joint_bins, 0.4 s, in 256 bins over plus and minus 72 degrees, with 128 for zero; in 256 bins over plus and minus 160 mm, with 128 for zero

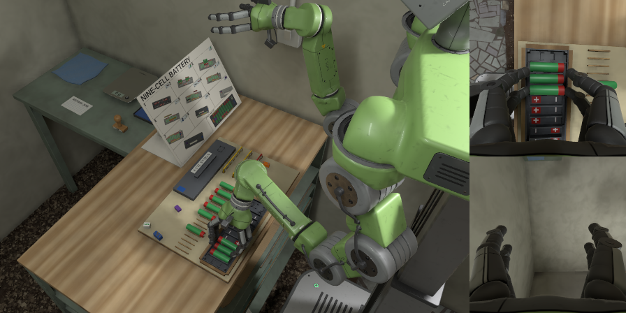R joints -4 -6 58 109 147 98 61, 613 -181 550, 98 0 -18, 0 100 0, 126, tips 18 -74 147, 18 74 147, -18 74 147, -18 -74 147. L joints -19 -30 45 86 108 129 -31, 394 204 51, 7 42 -90, 100 0 8, 57, tips 18 37 146, 18 -36 147, -18 -38 146, -18 38 147. Torso joints 814. Base. Camera 51 703 1120, 35 -57 -75, -85 -52 0

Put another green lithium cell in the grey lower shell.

128 128 128 128 128 128 128 255 128 128 128 128 128 128 128 128 128 128 128 128 129 131 130 121 125 134 121 140 128 133 128 128 122 129 128 124 129 128 133 128 128 128 128 128
